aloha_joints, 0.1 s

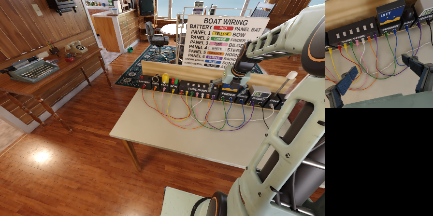R joints 12 19 8 99 -1 40 -4, 605 -48 213, 38 0 -93, -1 -100 0, 138. Torso joints 300. Base. Camera -2 155 638, 68 17 -72, 24 -97 0
[0.217, 0.325, 0.142, 1.733, -0.021, 0.703, -0.069, 1.00, 0.300, 0.000, 0.000, 0.000]

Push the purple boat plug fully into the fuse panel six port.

done
